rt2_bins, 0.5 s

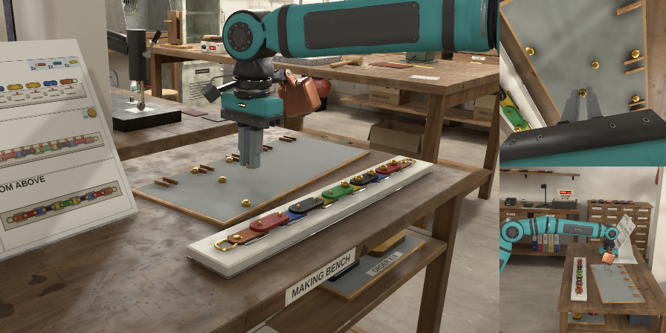R 862 -96 52, 0 0 -100, 95 -32 0, 14. Camera 512 704 333, 38 -87 -32, -91 -41 2

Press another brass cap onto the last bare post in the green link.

0 45 147 131 128 128 128 254
